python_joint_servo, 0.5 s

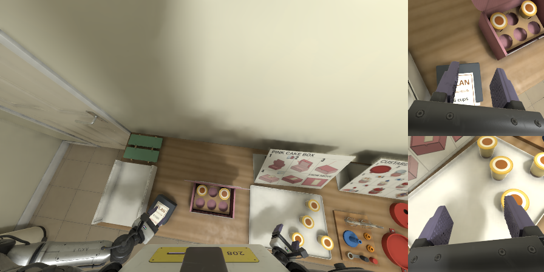R joints -34 53 -65 106 -52 -98 -35, 2 -412 125, 52 -68 -52, -75 -65 10, 80. L joints 0 68 -95 131 -58 -44 -96, 102 212 202, 52 -49 -70, -69 -73 0, 50. Torso joints 748. Base. Head 0 69. Camera 216 0 931, 36 0 -93, 0 -100 0
right.servo_j([-0.599, 0.931, -1.138, 1.853, -0.906, -1.707, -0.619])
right.gripper.move(0.080)
left.servo_j([0.000, 1.194, -1.664, 2.290, -1.012, -0.774, -1.673])
left.gripper.move(0.050)
torso.move(0.748)
base.move(0.000, 0.000, 0.000)
head.move(-0.001, 1.200)

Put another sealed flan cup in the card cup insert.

right.servo_j([-0.675, 1.003, -1.066, 1.721, -0.784, -1.612, -0.366])
left.servo_j([-0.001, 1.196, -1.664, 2.290, -1.013, -0.774, -1.672])
